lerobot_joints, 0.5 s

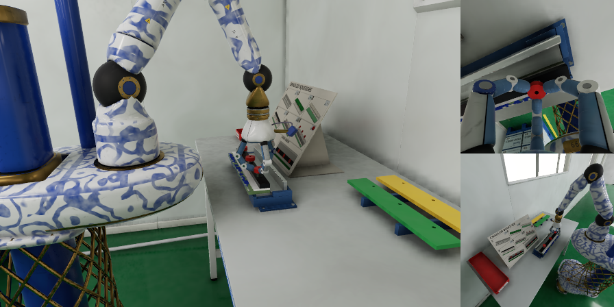R joints -29 28 -19 132 23 22 134, 389 65 79, 0 -1 -100, -80 -60 0, 24, tips 0 -21 132, 16 9 132, -18 10 132. Torso joints 576. Base. Camera 176 -765 406, 15 94 -30, 98 -17 -4
{"j1.pos": -28.6, "j2.pos": 28.3, "j3.pos": -19.1, "j4.pos": 132.0, "j5.pos": 22.6, "j6.pos": 22.5, "j7.pos": 133.6, "grip.pos": 17, "thumb_x.pos": 0.0, "thumb_y.pos": -21.2, "thumb_z.pos": 132.0, "index_x.pos": 16.4, "index_y.pos": 9.3, "index_z.pos": 132.1, "middle_x.pos": -17.7, "middle_y.pos": 9.6, "middle_z.pos": 132.4, "t1.pos": 575.7, "forward.pos": 0.0, "left.pos": 0.0, "turn_left.pos": 0.0}

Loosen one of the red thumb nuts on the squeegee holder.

{"j1.pos": -15.1, "j2.pos": 27.2, "j3.pos": -3.9, "j4.pos": 131.4, "j5.pos": 3.9, "j6.pos": 21.5, "j7.pos": 86.1, "grip.pos": 6, "thumb_x.pos": 0.0, "thumb_y.pos": -15.2, "thumb_z.pos": 129.0, "index_x.pos": 7.9, "index_y.pos": 4.0, "index_z.pos": 126.6, "middle_x.pos": -6.2, "middle_y.pos": 4.7, "middle_z.pos": 125.9, "t1.pos": 575.7, "forward.pos": 0.1, "left.pos": 0.0, "turn_left.pos": 0.0}
